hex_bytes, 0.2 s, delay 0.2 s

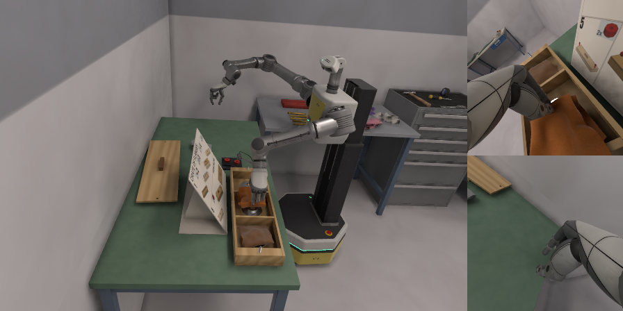R -69 703 1879, 0 100 0, -100 0 -10, 13, tips 15 30 134, 16 72 136, 7 47 80, -11 44 72. L 140 793 967, 0 100 0, -4 0 100, 0, tips 16 -39 135, 18 -54 135, 7 -49 68, -12 -47 60. Base. Camera 866, 4 51 86, 100 -7 0

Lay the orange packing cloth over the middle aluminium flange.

800800800800800800DF88008008008008008008008008008008008007FF78E853800800800FFF800800800800800800800800800800800800800800800
